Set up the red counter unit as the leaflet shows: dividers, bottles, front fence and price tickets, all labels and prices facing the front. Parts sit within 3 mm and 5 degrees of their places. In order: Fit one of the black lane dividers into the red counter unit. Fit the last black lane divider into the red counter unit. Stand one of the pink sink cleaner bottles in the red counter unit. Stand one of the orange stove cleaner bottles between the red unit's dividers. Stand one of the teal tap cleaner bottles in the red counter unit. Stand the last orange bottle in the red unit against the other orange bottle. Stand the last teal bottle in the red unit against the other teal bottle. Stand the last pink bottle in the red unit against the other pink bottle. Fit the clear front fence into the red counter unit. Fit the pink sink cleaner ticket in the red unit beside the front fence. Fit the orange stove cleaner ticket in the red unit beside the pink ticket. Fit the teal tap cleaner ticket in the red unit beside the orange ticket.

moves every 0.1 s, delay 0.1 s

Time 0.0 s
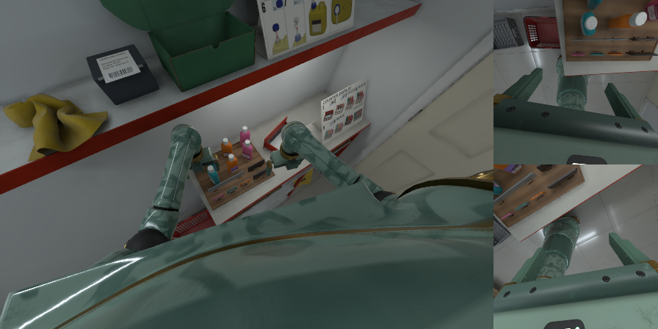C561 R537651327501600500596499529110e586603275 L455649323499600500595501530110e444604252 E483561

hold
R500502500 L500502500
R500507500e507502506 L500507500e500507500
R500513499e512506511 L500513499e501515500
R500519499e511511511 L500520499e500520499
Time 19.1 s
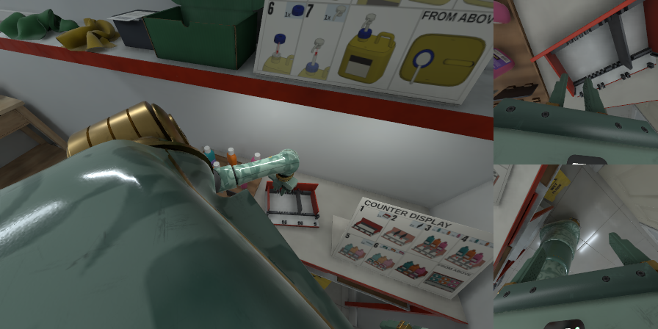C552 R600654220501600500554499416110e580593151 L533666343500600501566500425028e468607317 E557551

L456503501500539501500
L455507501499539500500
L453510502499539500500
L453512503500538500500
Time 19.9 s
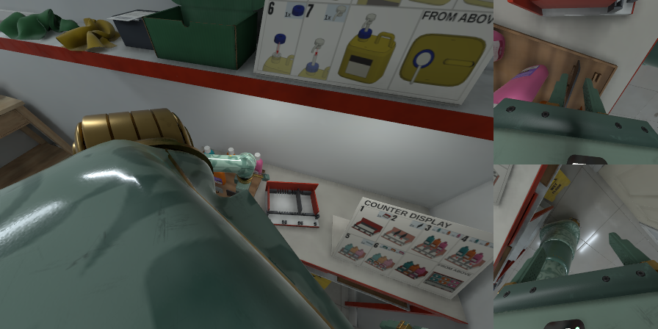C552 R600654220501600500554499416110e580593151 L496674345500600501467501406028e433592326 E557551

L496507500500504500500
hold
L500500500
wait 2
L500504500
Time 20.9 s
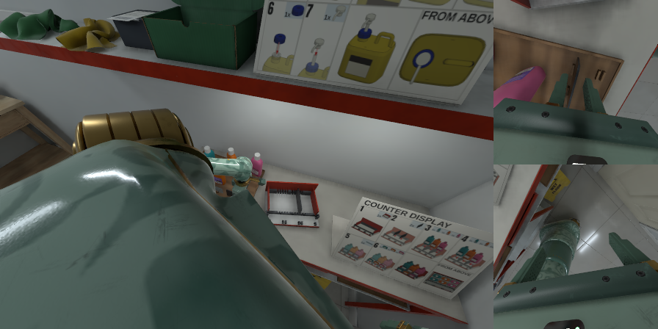C552 R600654220501600500554499416110e580593151 L494680345500600500462500408028e433593324 E557551

L500510499500500500472
L500505500
hold
hold
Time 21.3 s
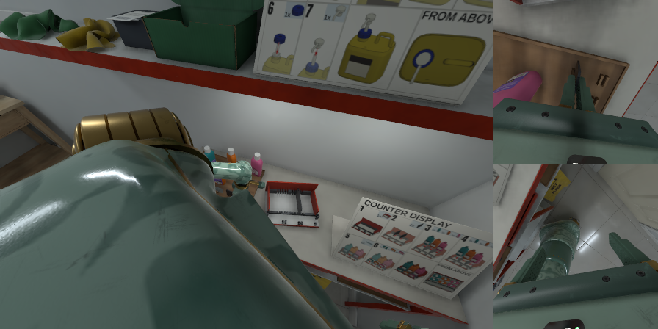C552 R600654220501600500554499416110e580593151 L494685345500600500462500408003e436595323 E557551

L500499500
L500494500
L500488500
L503486500500498500500
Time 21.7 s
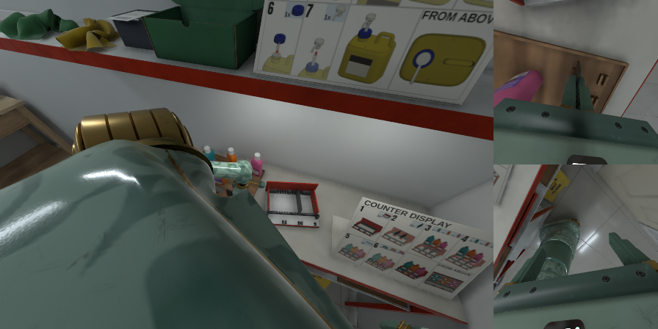C552 R600654220501600500554499416110e580593151 L495684345500600501462500408003e435595323 E557551

L507486499500494500500
L516484498500487500500
L524481498500479501500e513510496
L529478497500471501500e518514494
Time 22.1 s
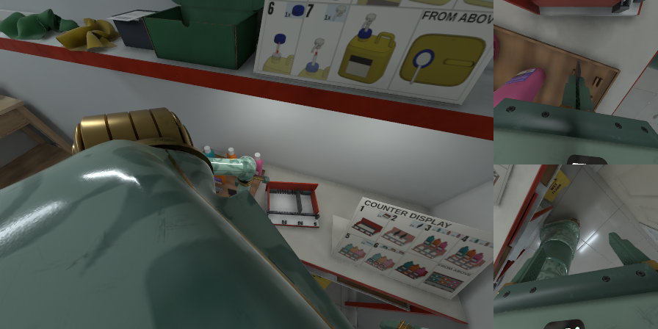C552 R600654220501600500554499416110e580593151 L500677345500600501476501403003e435594324 E557551

L531476496500465500500e520514494
L531478497500463500500
L531481497500463500500
L532485498500463500500
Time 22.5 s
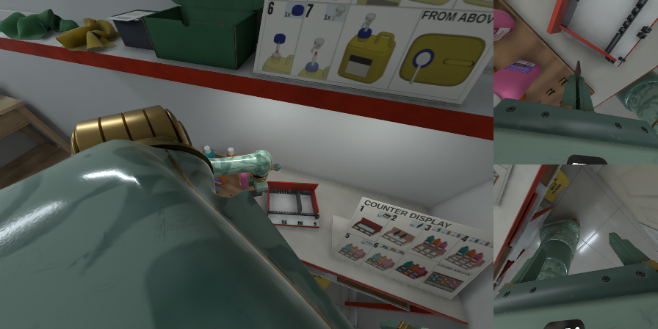C552 R600654220501600500554499416110e580593151 L513667343499600501528501404003e444600322 E557551

L532489500500462500500
L533495503501462500500
L534499505501463500500e540512488
L536504507500463500500
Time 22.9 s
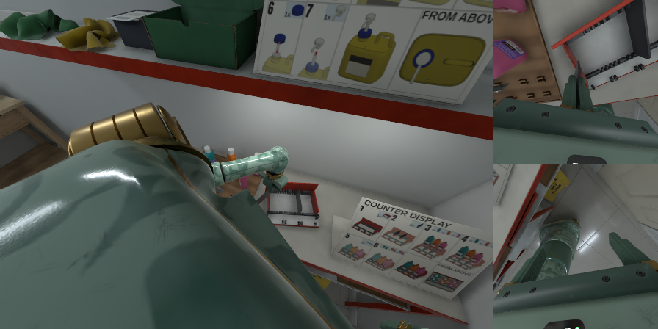C552 R600654220501600500554499416110e580593151 L528664344499600501576501434003e458605318 E557551

L536509508500463500500
L531515508501467500500
L524520506501474499500
L514519504501482499500
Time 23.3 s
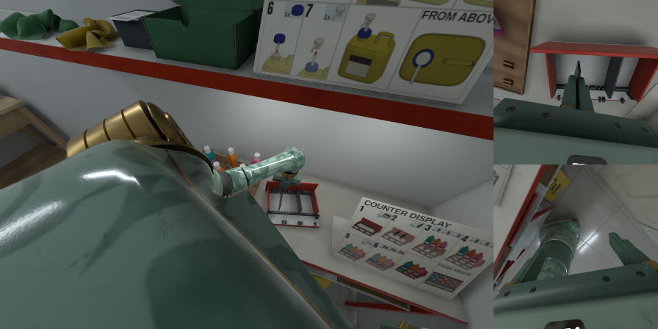C552 R600654220501600500554499416110e580593151 L542669347499600500598501481003e477608314 E557551

L505514502501490499500
L500507501501496500500
hold
L500500500
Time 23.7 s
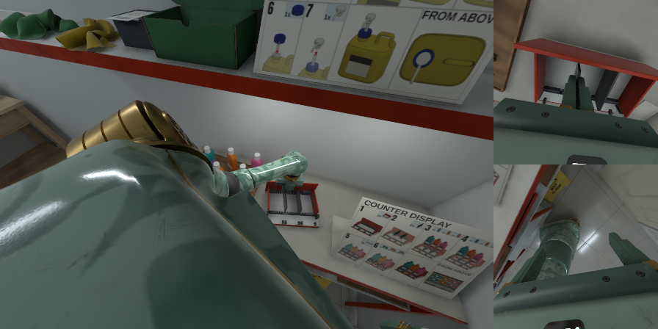C552 R600654220501600500554499416110e580593151 L545674348499600501600501494003e482607313 E557551

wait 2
L500500502
L500502503499500499500
L500502504
L500502505
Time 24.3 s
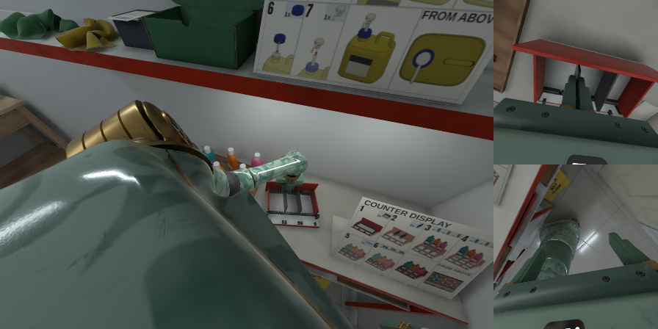C552 R600654220501600500554499416110e580593151 L545674349499600500600501494003e483607314 E557551

L500502505500500499500
L500502503
L500503502
L500505500
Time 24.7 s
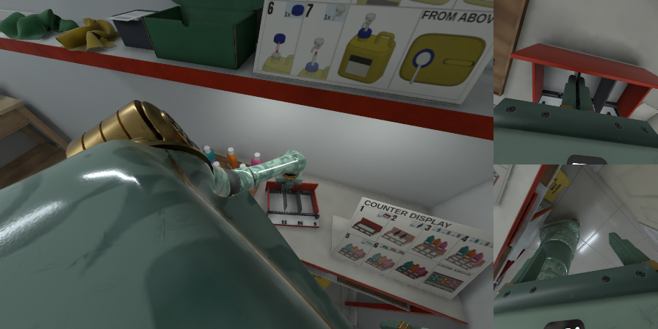C552 R600654220501600500554499416110e580593151 L545675351501600500600499494003e483606315 E557551

L500505499
L500505500
L500505500
L500505500
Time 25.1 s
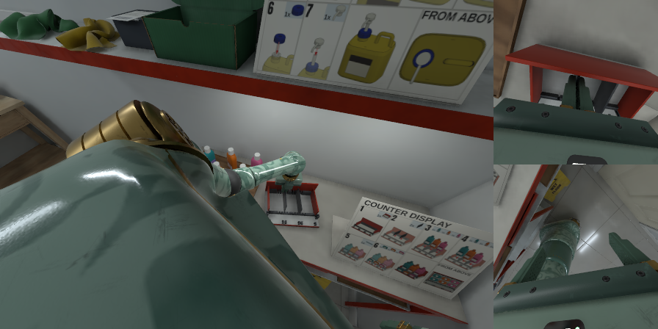C552 R600654220501600500554499416110e580593151 L545678351501600500600499494003e484606315 E557551

L500505500
L500505500
L500505500
L500505500
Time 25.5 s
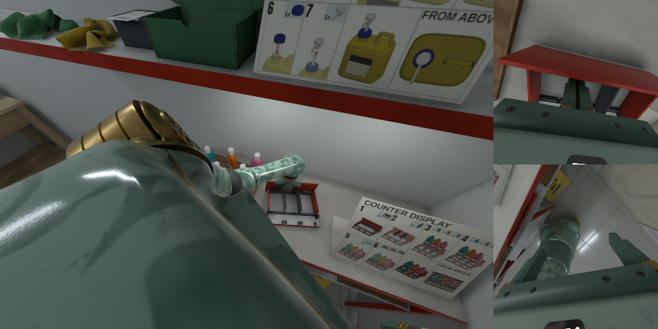C552 R600654220501600500554499416110e580593151 L545680351500600500600500494003e485606315 E557551

L499505500
L500505500
L500505499
L500505499
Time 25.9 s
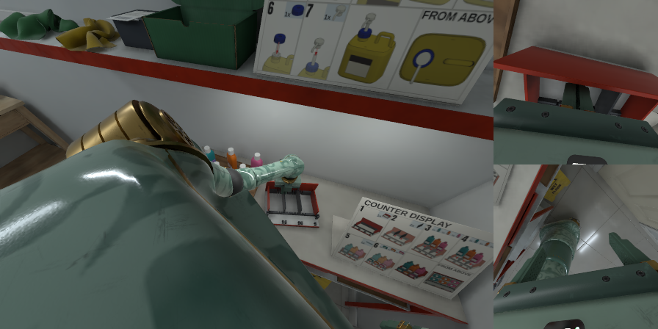C552 R600654220501600500554499416110e580593151 L545683351501600500600499494003e486606315 E557551

hold
L500500500
hold
hold
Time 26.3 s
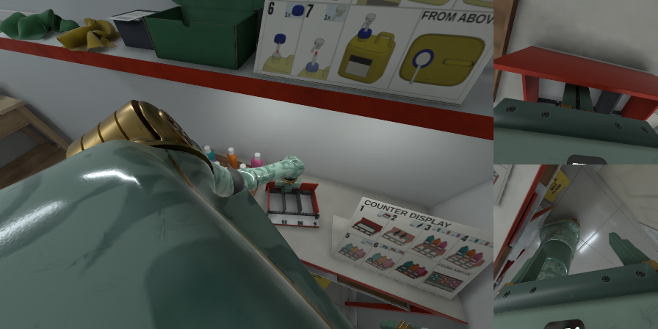C552 R600654220501600500554499416110e580593151 L545683351500600500600500494003e486606315 E557551

hold
hold
hold
L500500500500500500515
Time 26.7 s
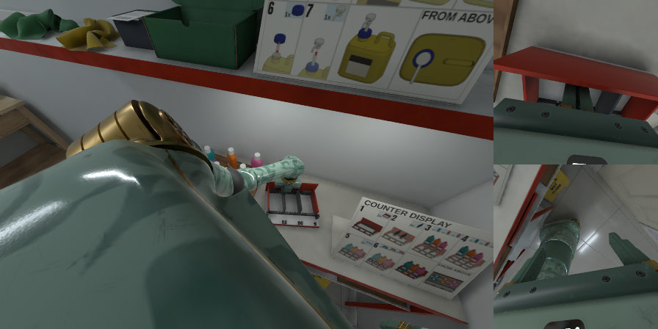C552 R600654220501600500554499416110e580593151 L545683351500600500600500494003e486606315 E557551

hold
hold
hold
L499498500
L499492500
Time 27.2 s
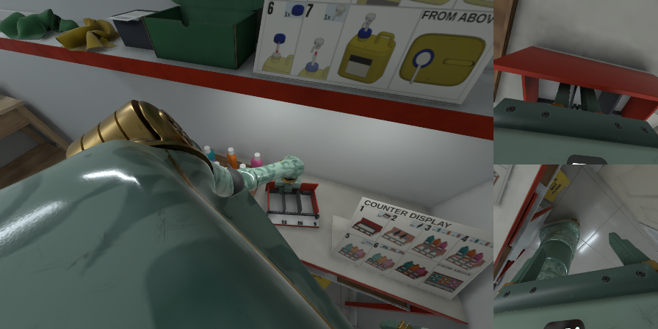C552 R600654220501600500554499416110e580593151 L545683351500600500600500494018e486606315 E557551

L499487500
L498484499
L496482499500501500500
L488480498500505500500
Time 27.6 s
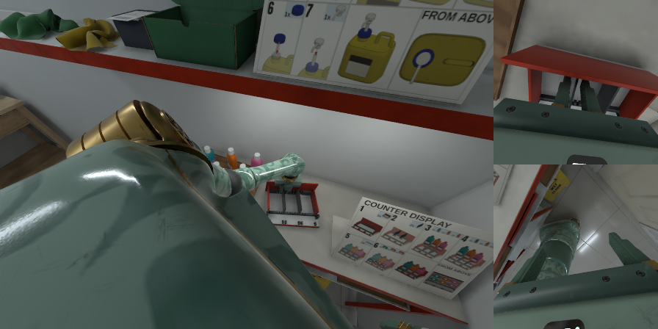C552 R600654220501600500554499416110e580593151 L545679351500600500600500494018e484606315 E557551

L478477498500509500500
L469471498500515500500
L463467501500520501534
L460467508500523501500
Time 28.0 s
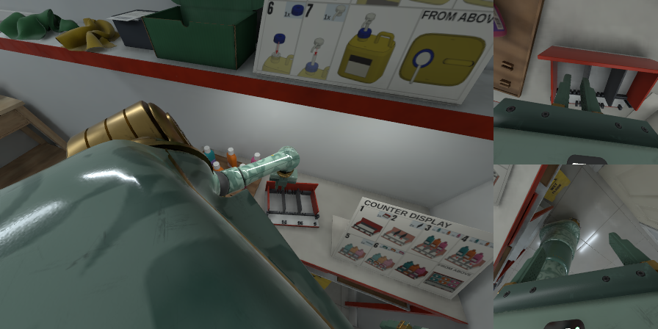C552 R600654220501600500554499416110e580593151 L536668350501600501598499480018e472608314 E557551

L459469515499525501500
L459473522499525501500
L459477526500524501500
L457480527500522501500
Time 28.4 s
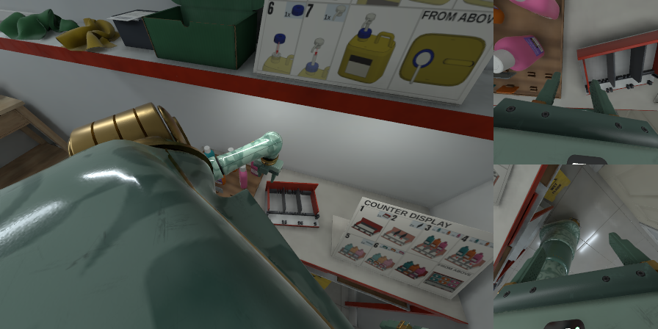C552 R600654220501600500554500416110e580593151 L519654356500600501585500447052e455604321 E557551

L457484526500519501500
L460490524500513500500
L466497520499506500500e480490501
L479504512500502501500
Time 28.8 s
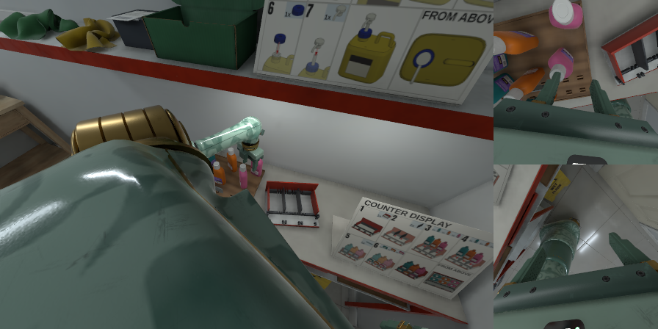C552 R600654220501600500554499416110e580593151 L501647367500600501566501425052e440595326 E557551

L490509505
hold
L499502500500500500500
hold
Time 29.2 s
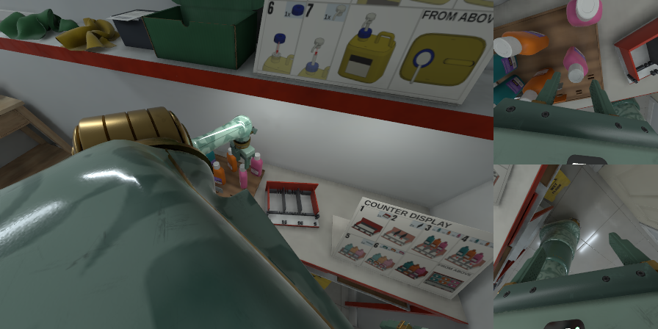C552 R600654220501600500554499416110e580593151 L494650370499600501565501424052e437594325 E557551

hold
L501504500
L501509500
L500514500
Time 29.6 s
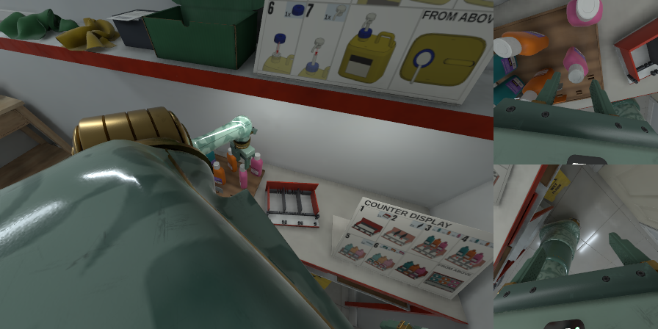C552 R600654220501600500554499416110e580593151 L495650370500600501565501424052e438595325 E557551

L500518500
L500516500
L500511500500500500460
L500506500500500500460
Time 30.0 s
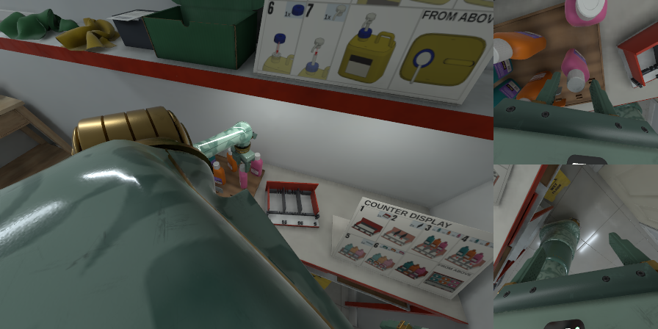C552 R600654220501600500554499416110e580593151 L495657371499600501565501424052e440597323 E557551

L500502500500500500460
L500500499500500500490
L500499500500500500490
L500493500500500500490
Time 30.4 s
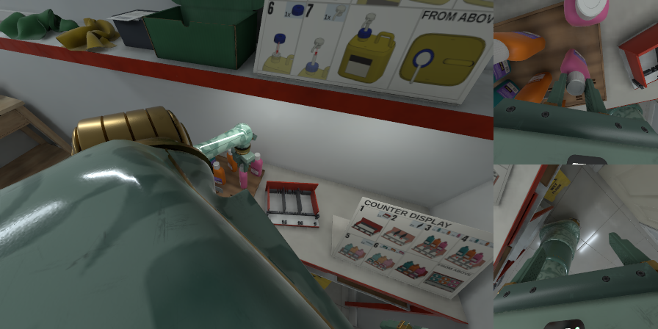C552 R600654220501600500554499416110e580593151 L495659371499600500565501424032e440597323 E557551

L501486498500499499500
L506479492500495500500e498498500
L513473483500490500500
L523472474500485500500
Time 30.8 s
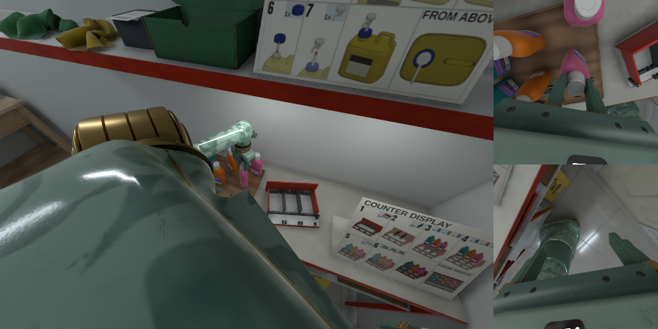C552 R600654220501600500554499416110e580593151 L496654369500600500567500426032e439597323 E557551

L530474467500481500500
L535476466499478500500
L539478467499475499500e524504509
L543480472500474499500e532505510
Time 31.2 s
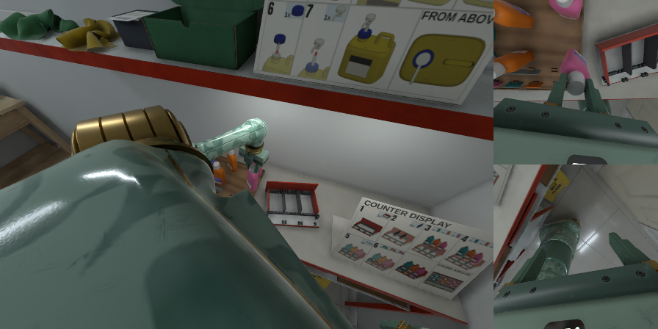C552 R600654220501600500554499416110e580593151 L508643356499600501585501447032e443597326 E557551

L547483478500473500500e540502513
L551487485499472500500e547500511
L554491490499472499500e551501506
L554495495500473499500e552502501
